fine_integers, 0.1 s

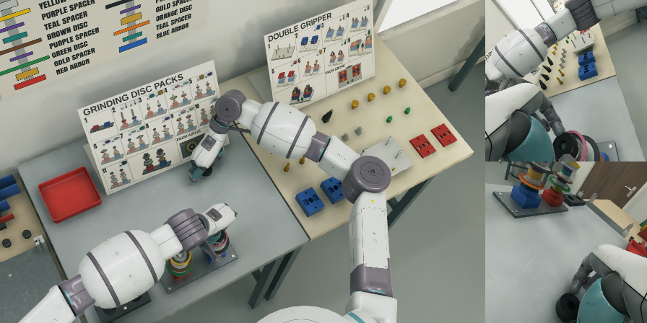R 811 -169 4, 0 1 -100, -34 94 1, 28, tips 24 24 133, 24 92 135, 8 54 92. L 561 -57 151, 1 1 -100, -39 92 0, 17, tips 25 -32 133, 25 -84 135, 9 -56 79. Base. Camera 86 334 1676, 36 -33 -87, -50 -86 11
81068,-16938,350,-5415,30911,96,2820,2412,2417,13296,2450,9167,13535,841,5386,9243,56079,-5650,15096,-6165,30687,73,1694,2468,-3239,13327,2544,-8361,13542,890,-5586,7899,0,0,0

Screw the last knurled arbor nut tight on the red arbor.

81105,-16951,301,-5417,30920,102,2802,2407,2412,13295,2452,9172,13531,843,5412,9197,56080,-5870,15096,-885,31459,-82,194,2555,-4854,12730,2855,-6565,12767,892,-5618,7898,5,2,1
